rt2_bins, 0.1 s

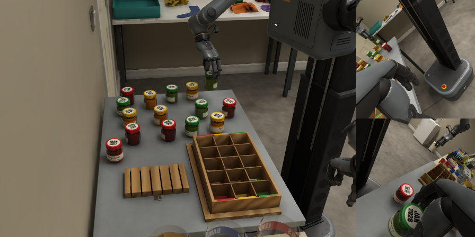R 246 -307 156, 0 0 -100, 2 100 0, 47, tips 16 15 124, 26 79 125, 6 78 124, -13 42 57. L 261 441 128, 0 0 -100, 30 95 0, 60, tips 16 -8 124, 27 -85 125, 6 -85 125, -13 -40 67. Camera 956 889 793, -36 -77 -53, -91 42 0

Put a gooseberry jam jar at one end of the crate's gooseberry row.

0 142 139 131 128 128 116 169 128 128 128 128 128 128 128 128 128 128 128 128 128 128 128 128 128 128 95 128 128 128 128 128 128 128 128 128 128 128 128
